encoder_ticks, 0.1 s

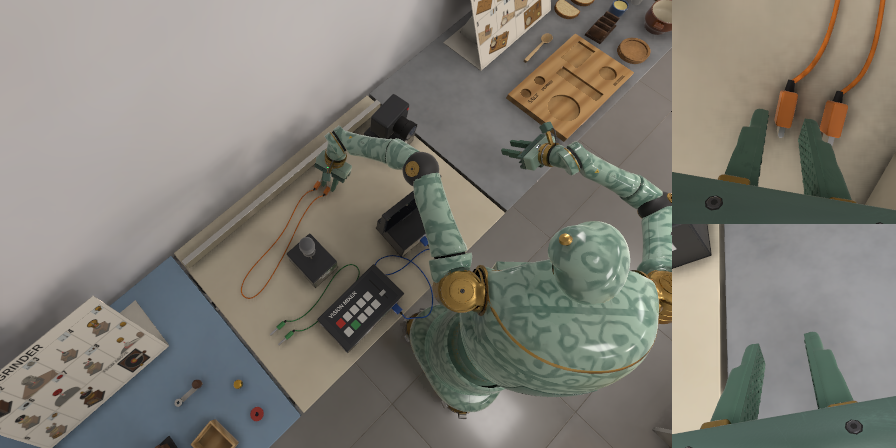R joints 80 26 -66 107 -150 76 8, 584 14 971, 53 54 -65, 72 -70 1, 33. L joints 117 12 128 62 -125 -73 -60, 486 591 868, -25 19 -95, 49 87 4, 26. Torso joints 244. Base. Camera -100 491 2129, 33 5 -94, 4 -100 -4
2960,2349,1296,3265,338,2913,2139,33,3375,2189,3503,2758,624,1214,1360,26,244,0,0,2048

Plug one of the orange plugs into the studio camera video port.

2959,2349,1296,3264,338,2913,2139,33,3365,2192,3504,2758,628,1226,1352,26,244,0,0,2048
